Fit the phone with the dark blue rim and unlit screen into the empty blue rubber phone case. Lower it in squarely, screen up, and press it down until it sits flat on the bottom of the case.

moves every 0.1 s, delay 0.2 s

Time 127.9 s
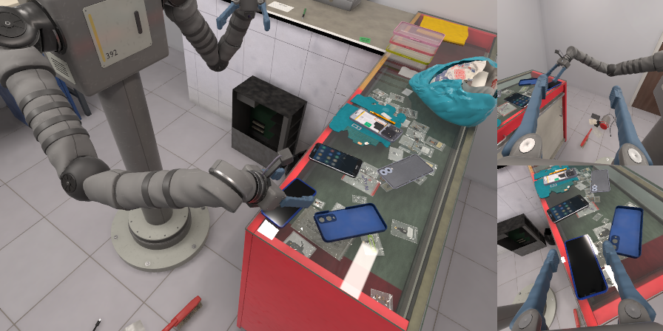C549 R539652364563562547559500420089e422637357 L505601471485507401402509516124e482672546

R503522503
R502521501
R501516501
R500512501
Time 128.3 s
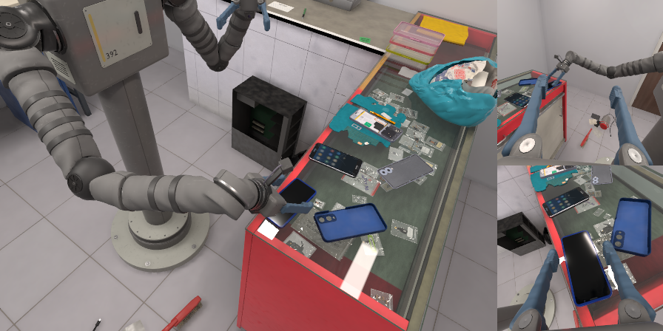C549 R541660366563562547559500420089e422640359 L505601471485507401402509516124e482672546

R500507500
hold
hold
hold
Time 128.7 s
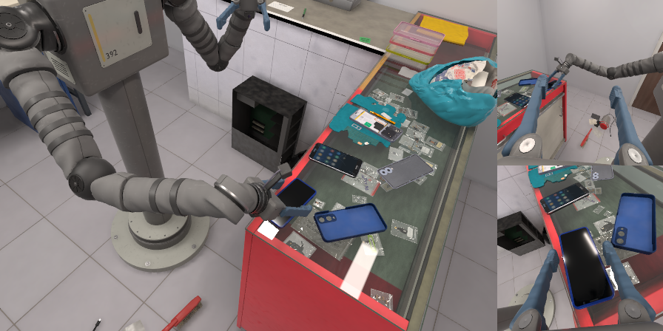C549 R541663366563561547559500420089e422642360 L505601471485507401402509516124e482672546

R500504500500500500490
R500504500500500500490
R500504500500500500490
hold
R500504499499500500460
R500504499499500500490
